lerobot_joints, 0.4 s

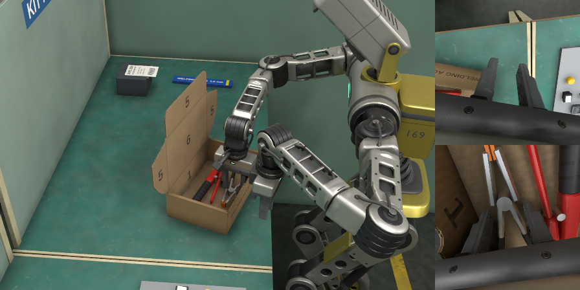R joints 80 -12 -93 69 -98 86 3, 391 141 20, -1 0 -100, 98 -19 0, 43. L joints 79 93 -66 133 99 -99 30, 281 349 151, 0 0 -100, 20 98 0, 26. Torso joints 350. Base. Camera 237 1261 1028, 14 -78 -60, -98 -20 3
{"right_j1.pos": 80.3, "right_j2.pos": -12.2, "right_j3.pos": -93.2, "right_j4.pos": 69.3, "right_j5.pos": -98.2, "right_j6.pos": 85.8, "right_j7.pos": 3.2, "right_grip.pos": 39, "left_j1.pos": 78.7, "left_j2.pos": 93.2, "left_j3.pos": -65.6, "left_j4.pos": 133.4, "left_j5.pos": 99.4, "left_j6.pos": -99.0, "left_j7.pos": 29.6, "left_grip.pos": 24, "t1.pos": 350.2, "forward.pos": 0.0, "left.pos": 0.0, "turn_left.pos": 0.0}

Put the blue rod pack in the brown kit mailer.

{"right_j1.pos": 90.1, "right_j2.pos": -12.0, "right_j3.pos": -85.2, "right_j4.pos": 71.0, "right_j5.pos": -91.3, "right_j6.pos": 94.6, "right_j7.pos": 4.2, "right_grip.pos": 39, "left_j1.pos": 78.7, "left_j2.pos": 93.2, "left_j3.pos": -65.6, "left_j4.pos": 133.3, "left_j5.pos": 99.4, "left_j6.pos": -99.1, "left_j7.pos": 29.6, "left_grip.pos": 24, "t1.pos": 350.1, "forward.pos": 0.0, "left.pos": 0.0, "turn_left.pos": 0.0}
